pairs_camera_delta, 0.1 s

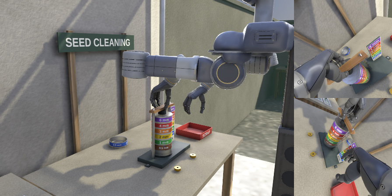R 259 72 1350, 0 98 21, -98 4 -17, 56, tips 15 12 124, 21 82 126, 4 83 126, -13 83 122, -27 85 109. L 73 39 1212, 0 98 21, 77 14 -63, 22, tips 15 -28 124, 21 -66 126, 4 -65 125, -13 -63 122, -28 -61 109. Base. Camera 561, 0 -98 -21

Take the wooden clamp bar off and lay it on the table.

R: position x=-7 y=-7 z=-5 grip=+1 thumb thumb_x=+0 thumb_y=+0 thumb_z=+0 index index_x=+0 index_y=+0 index_z=+0 middle middle_x=+0 middle_y=-1 middle_z=+0 ring ring_x=+0 ring_y=+0 ring_z=+0 little little_x=+0 little_y=+0 little_z=+0 | L: position x=+0 y=-13 z=-3 rotation rx=+0.0 ry=-0.1 rz=+0.0 grip=-15 thumb thumb_x=+3 thumb_y=-29 thumb_z=-11 index index_x=-1 index_y=+16 index_z=-6 middle middle_x=+0 middle_y=+8 middle_z=-3 ring ring_x=+1 ring_y=+6 ring_z=-2
